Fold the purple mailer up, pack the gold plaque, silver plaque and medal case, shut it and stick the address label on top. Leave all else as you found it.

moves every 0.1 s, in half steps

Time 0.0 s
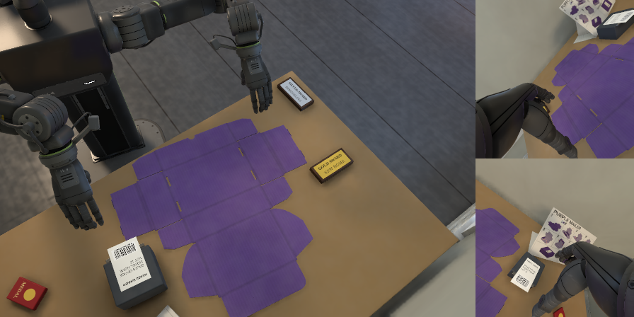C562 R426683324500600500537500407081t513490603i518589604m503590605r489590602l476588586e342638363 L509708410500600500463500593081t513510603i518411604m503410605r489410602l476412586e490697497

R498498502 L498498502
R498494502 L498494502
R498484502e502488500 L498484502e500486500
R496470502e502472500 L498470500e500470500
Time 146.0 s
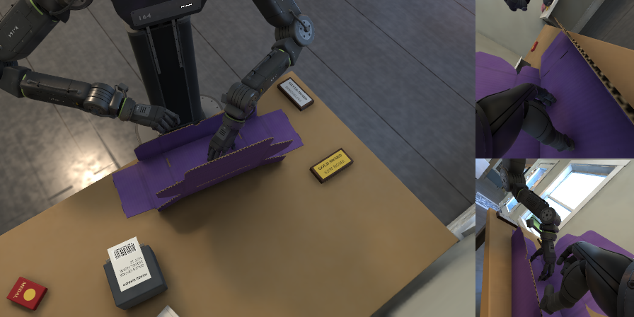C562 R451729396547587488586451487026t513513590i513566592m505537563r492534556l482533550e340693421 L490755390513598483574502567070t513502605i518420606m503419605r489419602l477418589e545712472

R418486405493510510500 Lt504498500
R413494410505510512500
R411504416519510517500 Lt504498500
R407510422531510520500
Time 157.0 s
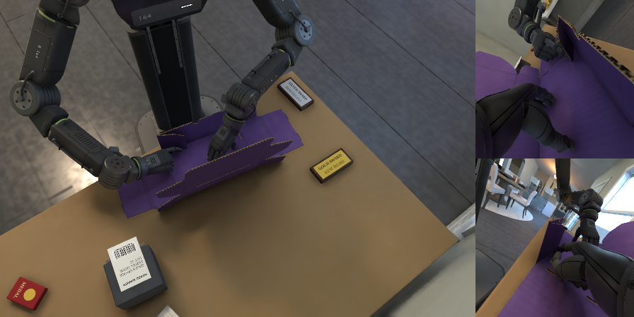C562 R447758385519594528587471538000t527566579i525592602m505533554r491532549l481532546e366706406 L490755390513598483574501567070t513501604i517419606m503419605r489419602l477418589e545712472

R483492485492546503500
R479492485490544505500i500501500
R475490484488544507500
R471488484488544507500 Li502497499
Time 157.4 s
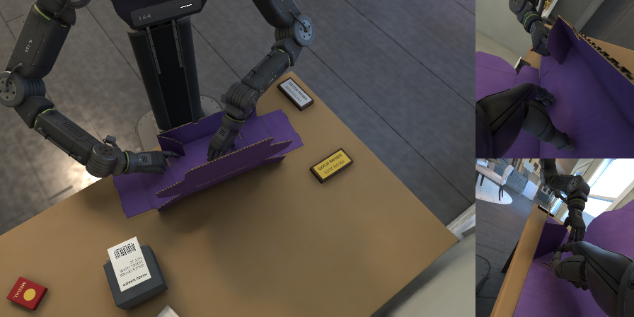C562 R443757382522596516596475515000t527566579i525593602m505533554r491532549l481532546e357703411 L490755390513598484574501568069t512501605i517420606m503419605r489419602l477418589e544712472

R457488485484542507500 Lt503502499
R443488484481540509500
R423490485477538511500
R412490491477536513500 Li502497500
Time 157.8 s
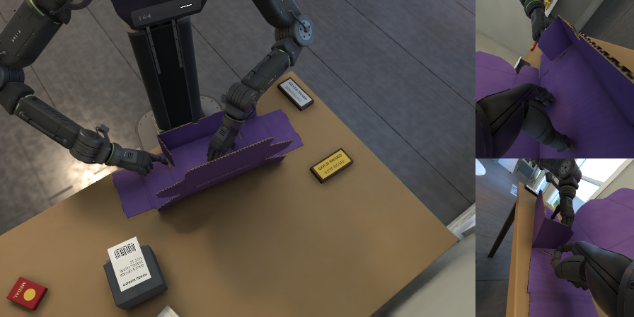C562 R434755379519598502598481496000t527566579i525593602m505533554r491532549l481532546e345694416 L490755390514598484574501568070t513502605i517419605m503419605r489419602l477418589e544712472

R418488523479536509500
R438484560482536503500
R462480598486530497500
R483476619490520497500 Lt503502500
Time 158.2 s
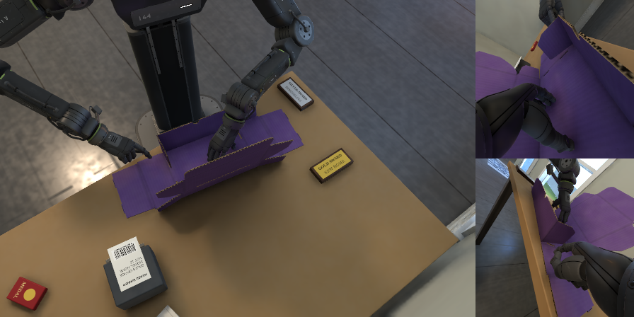C562 R422753386515598487596483477000t527566579i525593602m505533554r491532549l481532546e333680423 L490755390513598483574501567070t513502605i517420605m503419605r489419602l477418589e545712472

R504480602494512500500 Li503496500
R522488565
R532496532
R539500518 Lt503503499
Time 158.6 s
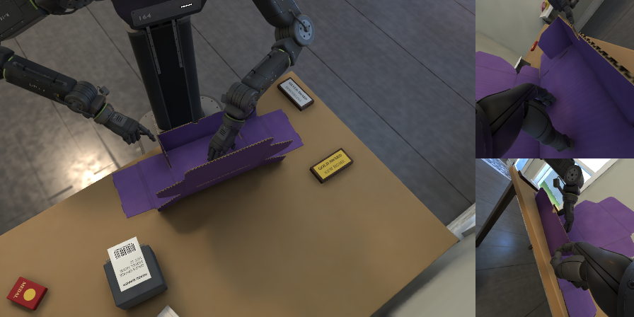C562 R425750400514598483595482473000t527566579i525593602m505533554r491532549l481532546e331683433 L490755390513598483574501568070t513501605i518419606m503419605r489419602l477418589e545712472

R534500506500500500500
R524496494
R517492483
R513492477 Lt503503500
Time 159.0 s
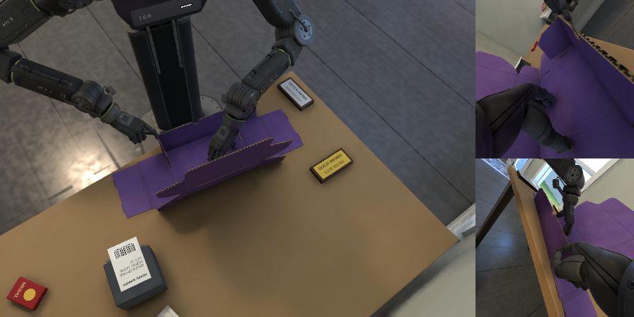C562 R429749399514598483594482473000t527566579i525593602m505533554r491532549l481532546e333688434 L490755390513598483574502568070t513502604i518419606m503419605r489419602l477418589e545712472

R512490475
R512490475 Lt503504500i502497499
R505494486i499500500
R494500500
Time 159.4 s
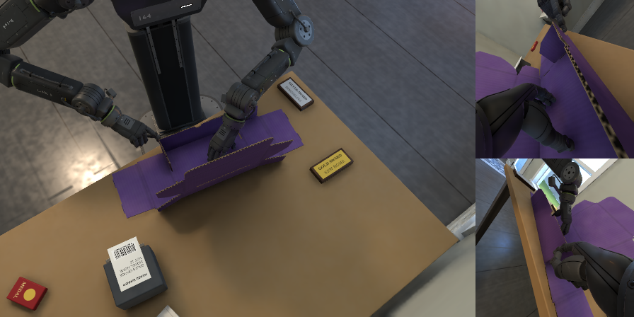C562 R430748396514598483595482473000t527566579i525591602m505533554r491532549l481532546e334689431 L490755390513598483574502568070t513502604i518420605m503419605r489419602l477418589e545712472

R485506513i498501499
R481508521
R467508508
R448504491i501500500 Li502496499
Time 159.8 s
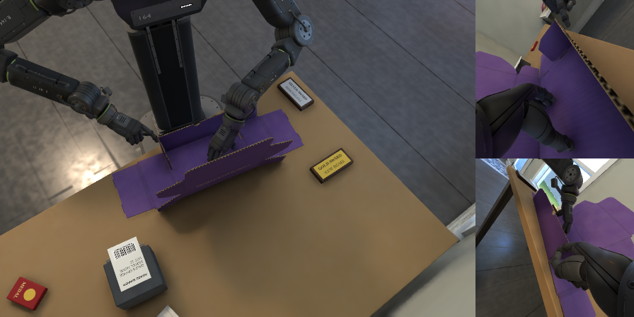C562 R426749398515597483594481473000t527566579i524592602m505533554r491532549l481532546e332685432 L490755390513598483574501568070t513502605i518419605m503419605r489419602l477418589e544712472

R451502483
R469500486
hold
hold
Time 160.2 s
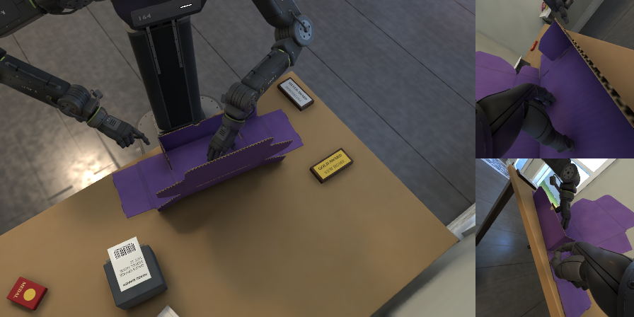C562 R420749396515597483594481473000t527566579i525592602m505533554r491532549l481532546e329677430 L490755390514598484574501568070t513502605i518419605m503419605r489419602l477418589e544712472

hold
R502506470496488498500 Li503496500
R502510440492478496500e515484447
R497510416490472495500e522482435
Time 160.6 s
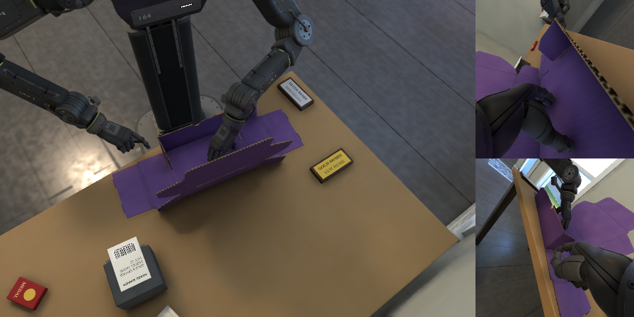C562 R421750392517597483596480479000t527566579i525592602m505533554r491532549l481532546e331676426 L490755390514598483574501568071t513502605i518419605m503419605r489419602l477418589e544712472

R495508414488474495500e521492449
R493508417488476497500e518512469
R497508418488474495500
R498510408486468493500 Lt502503499
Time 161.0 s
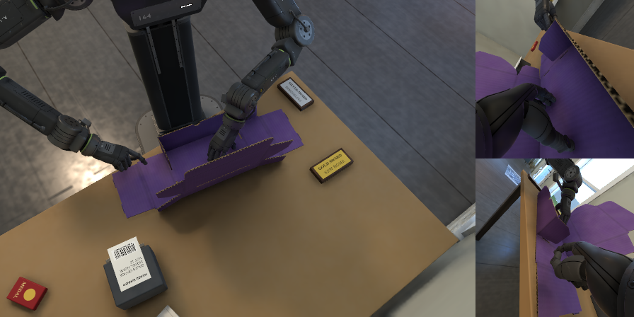C562 R420752376522595479597477498000t527566579i525592602m505533554r491532549l481532546e334677419 L490755390513598483574502568071t513503604i518419605m503419605r489419602l477418589e545712472

R501508394485464491500
R505508384485470491500
R507510380485478491500 Lt502503500
R512510378484486493500 Li502496499
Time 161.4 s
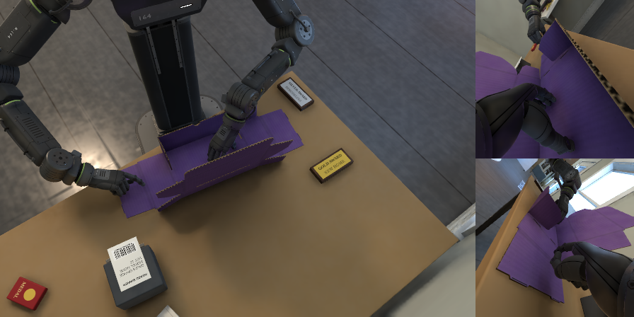C562 R421754356531592476595472517000t527566579i525592602m505533554r491532549l481532546e343692416 L490755390513598483574502568071t513503604i518419605m503419605r489419602l477418589e545712472

R517512385484492495500e579550449
R530510398486496495500
R544510411490498497500 Li502496500
R551510417490500497500 Lt502502500
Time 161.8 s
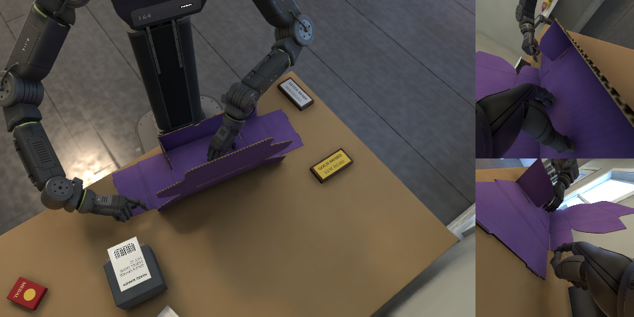C562 R425755340536589471593470522000t527566579i525592602m505533554r491532549l481532546e357700407 L490755390513598483574502568072t513503604i518420605m503419605r489419602l477418589e544712472

R554512431492502498500
R555512459494500500500
R555514489 Lt502501500i502496499
R556514505500498502500
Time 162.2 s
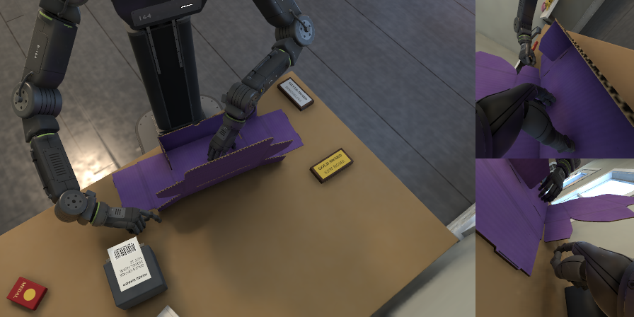C562 R436757332537588469592469523000t527566579i525592602m505533554r491532549l481532546e370703401 L490755390513598483574502568072t513503605i518419605m503419605r489419602l477418589e545712472

R545512515500496500500
R513508523500494500500
R482504533498492498500 Lt501500500
R460500536498490496500
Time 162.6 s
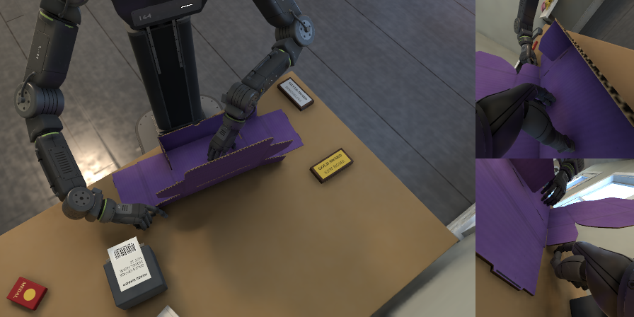C562 R438759336538587470591469527000t527566579i525592602m505533554r491532549l481532546e370705402 L490755390513598483574501568072t513503605i518419605m503419605r489419602l477418589e544712472

R460498538496488496500e456494523
R473496540490486495500
R487494541484484497500
R495492542480482497500i500501500 Lt501499500
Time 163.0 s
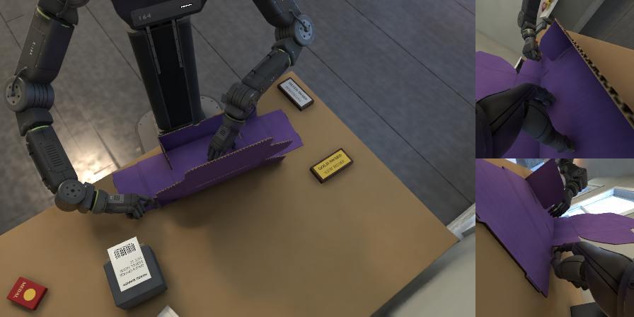C562 R433758342542585468589469534000t527566579i524592602m505533554r491532549l481532546e363704407 L490755390513598483574502568072t513503604i518419605m503419605r489419602l477418589e545712472

R503490548482482499500
R514488561492486501500i500501500
R530488572502490506500
R546492573512492507500
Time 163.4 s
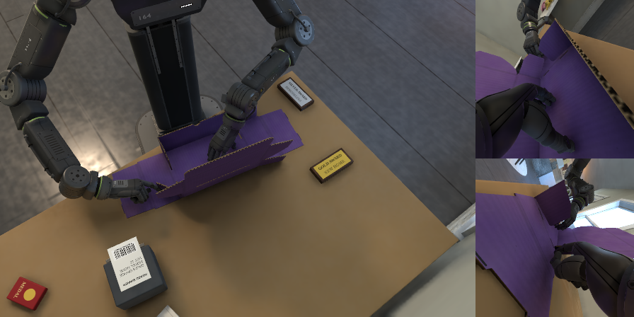C562 R435756351544583466585472544000t527566579i524592602m505533554r491532549l481532546e357703411 L490755390513598483574502568072t513503604i518419605m503419605r489419602l477418589e545712472

R562496564518496505500 Lt501498500
R575500549516496501500e521508487 Li502497500
R578504533510502499500
R565504516502510496500 Lt502498501
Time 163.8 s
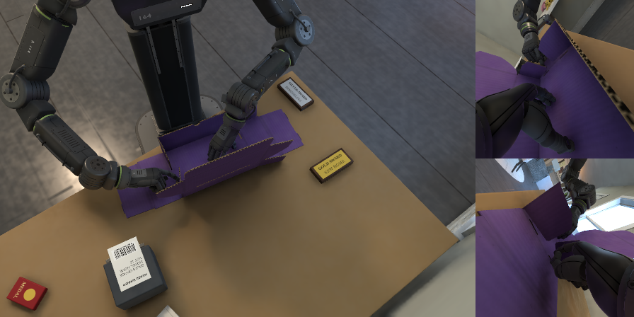C562 R446756361543586474585470543000t527566579i524591602m505533554r491532549l481532546e359704410 L490755390513598483574502568072t512503604i518419605m503419605r489419602l477418589e545712472

R552506507496520494500i501502499
R540506502493526492500
R536506502490528493500
R532504498488526499500
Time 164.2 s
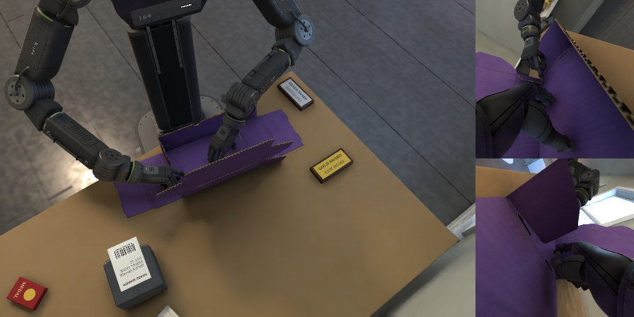C562 R455757362542584464590468531000t527566579i525593602m505533554r491532549l481532546e361707412 L490755390513598483574502568072t513503605i517419606m503419605r489419602l477418589e545712472

R529502492488524503500 Lt502497500
R525500490488524505500
R521498489490522505500i499501500 Li502498499
R514498493i499500500
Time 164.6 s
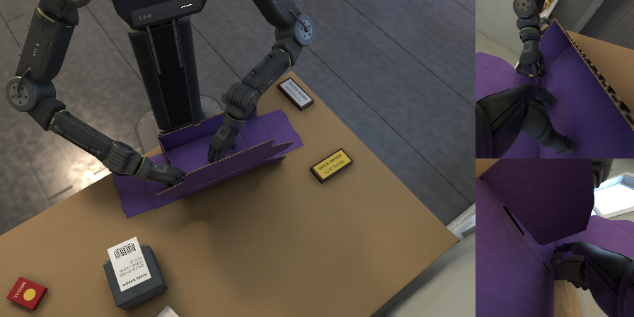C562 R459757360533582454594473520000t527566579i525593602m505533554r491532549l481532546e362707411 L490755390513598483574501568072t513503604i518418605m503419605r489419602l477418589e545712472

hold
R502500498498502500500 Lt502497501
Ri499500500
Lt502496501
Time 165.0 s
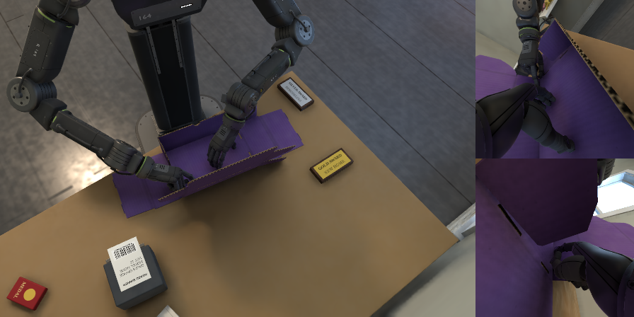C562 R459757360533582452594473519000t527566579i525593602m505533554r491532549l481532546e362707411 L490755390514598484574501568072t513503604i518418605m503419605r489419602l477418589e544712472

Li502499501
Ri499499500
hold
Ri498499500 Li502500500
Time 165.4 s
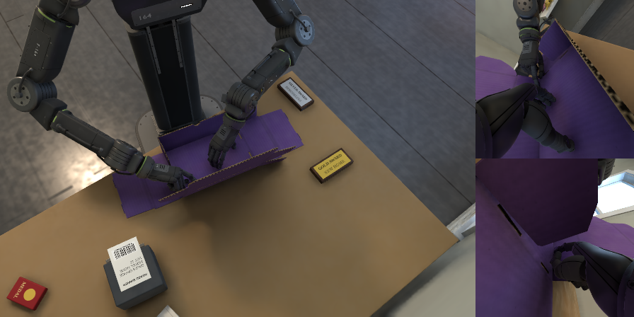C562 R459757360533581452594473519000t527566579i525593601m505533554r491532549l481532546e362707411 L490755390513598483574502568071t513503604i518419606m503419605r489419602l477418589e545712472

hold
hold
Ri499498501
Lt502496501
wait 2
Li502501500
hold
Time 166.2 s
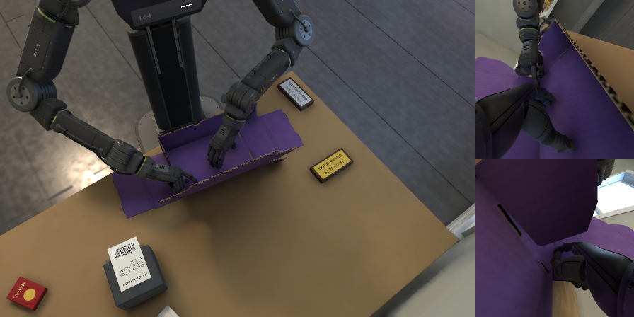C562 R459757360533581452594473519000t527566579i524592602m505533554r491532549l481532546e362707411 L490755390513598483574501568072t513503605i518419605m503419605r489419602l477418589e545712472

R490502505506490498500 Lt502495501
R473502510512476495500
R459500509516464495500i500499501
R452494503518460497500
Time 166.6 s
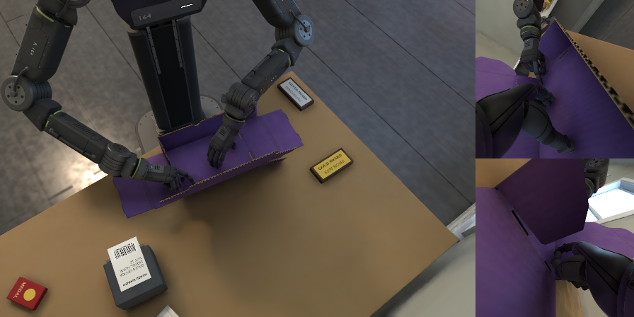C562 R456757361538583461592471528000t527566579i523591602m505533554r491532549l481532546e360704409 L490755390514598484574501568072t513503605i518419605m503419605r489419602l477418589e544712472

R438490490512464501500
R425490477504472502500 Li503501501
R416494461498484502500i500501499
R415496447494494500500e484484499
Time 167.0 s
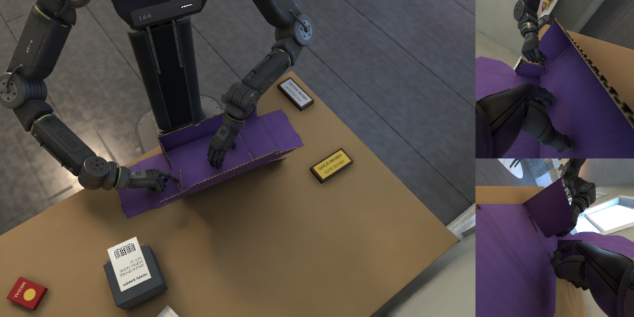C562 R446756359544585471586470542000t527566579i524591603m505533554r491532549l481532546e358702409 L490755390513598483574501568072t513503605i518419605m503419605r489419602l477418589e545712472

R442500436506506496500e505494488 Lt501494501i502502501
R478502433521516491500e534504476
R526502432535518488500e569516460
R560502434539516486500e595518450
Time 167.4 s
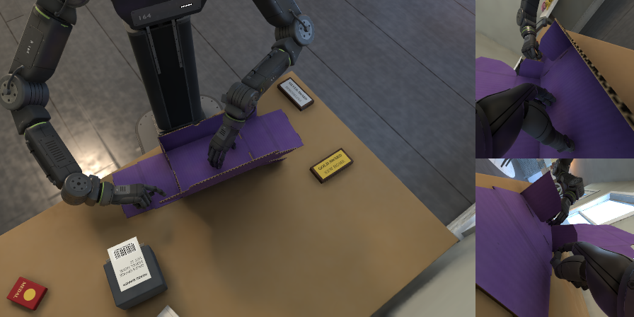C562 R439756347546585476586463534000t527566579i524592602m505533554r491532549l481532546e362702406 L490755390513598483574502568071t513503605i518419606m503419605r489419602l477418589e545712472

R571502456531510490500
R563500484
R552500507 Lt501494500i502502500
R543500517
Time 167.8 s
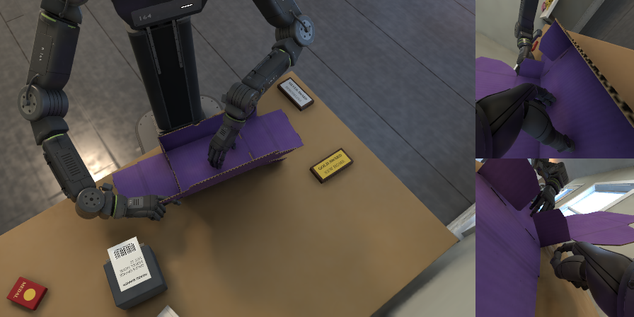C562 R450756343549586486586455525000t527566579i524592602m505533554r491532549l481532546e374705401 L490755390513598483574502568071t513503605i518419606m503419605r489419602l477418589e545712472

R527496522
R508492525 Lt501493501
R494490528
R490490529i502502499
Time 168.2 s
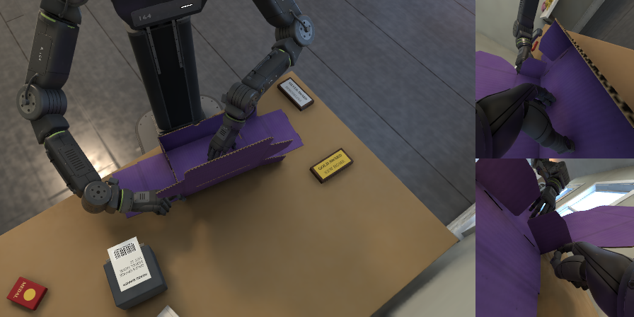C562 R452755347549586486586455525000t527566579i522589603m505533554r491532549l481532546e371705402 L490755390513598483574502568072t513503604i518419605m503419605r489419602l477418589e545712472

R495494510500500500500i503503499
R497502486i503505499 Lt501492501
R472502470500500502500i502505498
R432498470500498506500i500501499
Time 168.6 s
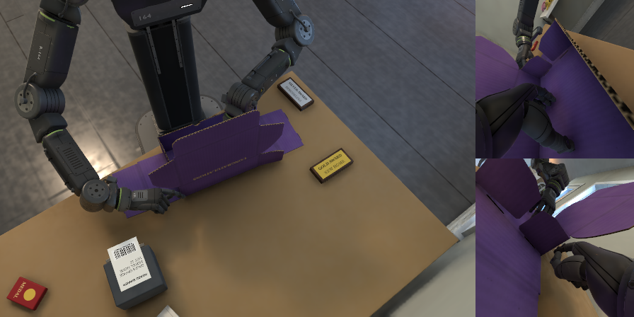C562 R450754346549586486586455525000t527566579i525593602m505533554r491532549l481532546e371705402 L490755390513598483574502568072t513503604i518419605m503419605r489419602l477418589e545712472

R401488488497496512500i499499500e446466505
R387476511495494516500e419454515 Lt501492501
R386468529497488522500e409440518
R388462535500482526500 Li502503500
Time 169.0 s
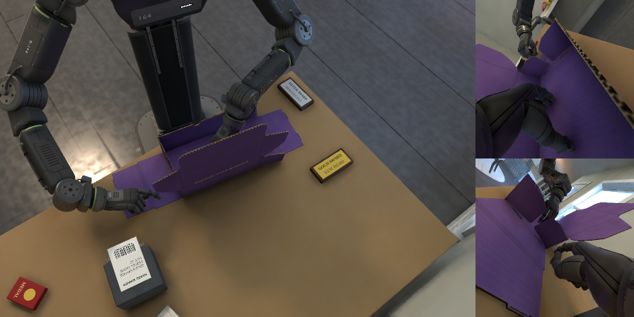C562 R435752346543589485588462528000t527566579i524592602m505533554r491532549l481532546e359698404 L490755390513598483574502568072t513503604i518419605m503419605r489419602l477418589e545712472

R390458535504478530500
R394456533508474533500 Li502504501
R447474545508482529500
R512496557509492523500 Lt502491501
